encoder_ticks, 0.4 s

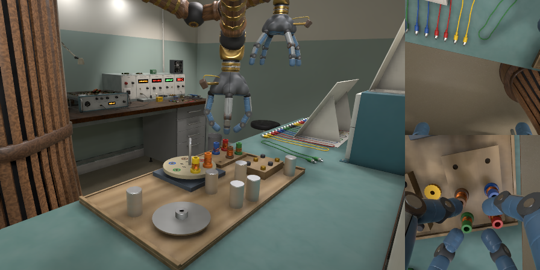R joints 16 83 -118 98 78 -64 -1, 580 35 123, -1 -1 -100, 4 100 -1, 42, tips 0 -31 179, 31 -1 179, 0 31 179, -30 0 178. L joints 45 72 -74 84 69 -103 145, 777 327 337, 0 0 -100, 37 -93 0, 195, tips 0 110 179, 110 0 179, 0 -110 179, -110 0 179. Torso joints 566. Camera 548 -838 330, -5 96 -26, 100 6 3
2229,2996,702,3165,2941,1324,2033,42,0,-31,179,31,-1,179,0,31,179,-30,0,178,2561,2864,1209,3000,2836,874,3700,195,0,110,179,110,0,179,0,-110,179,-110,0,179,566

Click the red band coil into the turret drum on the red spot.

2148,2957,711,3084,2933,1333,2023,43,0,-30,179,30,-1,179,0,31,179,-31,0,178,2560,2864,1209,3000,2836,874,3701,195,0,110,179,110,0,179,0,-110,179,-110,0,179,566
